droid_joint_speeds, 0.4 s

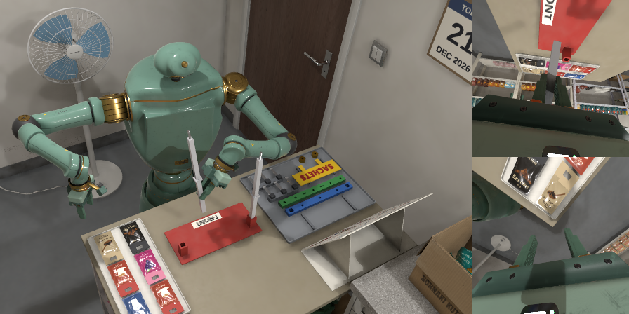R joints 135 83 -119 118 -121 114 -64, 398 -408 175, 0 1 -100, 87 -49 0, 55. L joints 78 27 -59 113 104 -92 22, 474 -14 200, 17 -61 -78, 98 16 8, 16. Torso joints 278. Base. Camera 1577 -382 1543, -65 29 -70, 34 94 7

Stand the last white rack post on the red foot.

[0.00, 0.00, 0.00, 0.00, 0.00, 0.00, 0.00, 0.50, -0.01, -0.62, 0.06, -1.06, -0.10, 0.26, -0.61, 1.00, 0.000, 0.000, 0.000, 0.000]
